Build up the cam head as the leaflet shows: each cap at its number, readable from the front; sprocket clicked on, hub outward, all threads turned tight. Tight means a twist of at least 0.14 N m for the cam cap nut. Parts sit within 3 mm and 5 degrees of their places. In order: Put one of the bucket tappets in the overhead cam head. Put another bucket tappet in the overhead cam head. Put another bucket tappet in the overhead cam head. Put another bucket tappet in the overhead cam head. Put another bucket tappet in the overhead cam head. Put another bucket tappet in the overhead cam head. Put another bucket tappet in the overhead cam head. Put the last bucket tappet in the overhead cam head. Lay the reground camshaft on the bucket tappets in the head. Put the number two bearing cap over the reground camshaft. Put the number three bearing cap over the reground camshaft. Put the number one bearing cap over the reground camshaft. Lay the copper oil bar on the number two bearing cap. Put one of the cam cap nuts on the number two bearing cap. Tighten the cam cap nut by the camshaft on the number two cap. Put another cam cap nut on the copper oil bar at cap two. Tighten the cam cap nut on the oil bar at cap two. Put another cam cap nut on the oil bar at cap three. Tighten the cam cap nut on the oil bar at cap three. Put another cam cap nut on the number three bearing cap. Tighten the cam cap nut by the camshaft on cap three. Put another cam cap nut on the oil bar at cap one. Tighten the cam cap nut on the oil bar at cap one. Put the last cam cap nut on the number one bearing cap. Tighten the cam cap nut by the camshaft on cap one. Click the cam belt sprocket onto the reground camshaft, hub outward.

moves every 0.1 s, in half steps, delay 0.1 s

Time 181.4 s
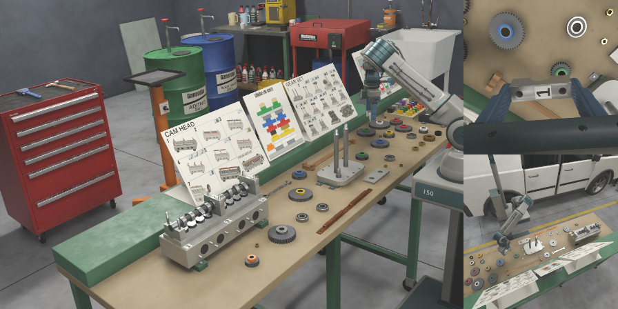C524 R632682743500600501502501400076e620595660

R408444424498482500500e481458415
R409444426498482500500e487462418
R415446429500484500500e492468423
R432458440500488500500
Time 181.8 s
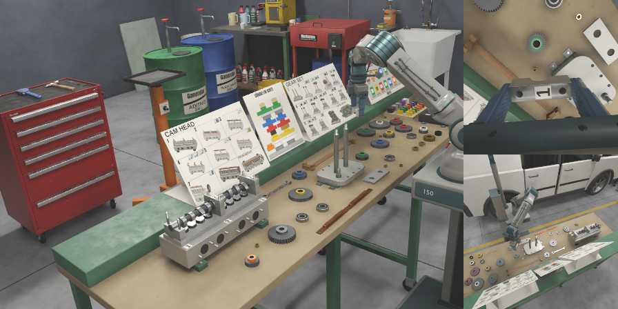C524 R614670727500600501515501401076e617587643

R450470458498490500500
R476484481
R490494495
hold
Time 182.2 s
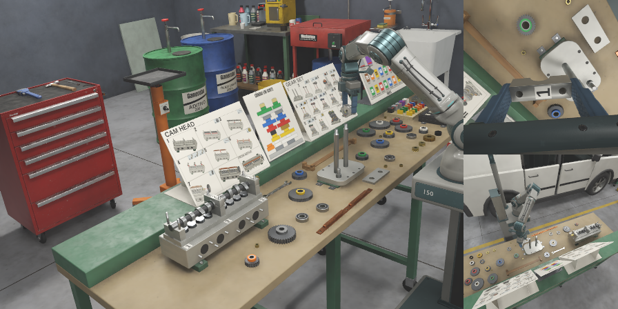C524 R607666722500600500519500402076e617585637

R500500500
hold
B505500500
B513500500
B522500500
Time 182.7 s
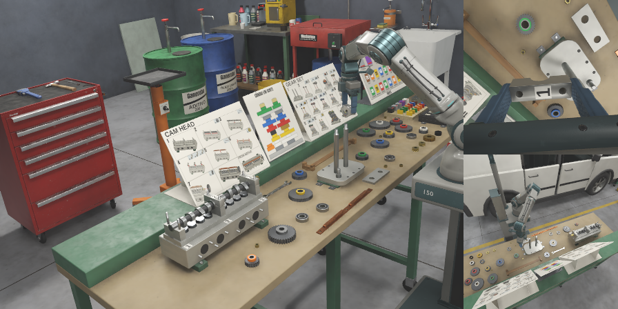C524 R606667720500600500519500402076e616585636

B531500500
B540500499
B548500499
B555500499
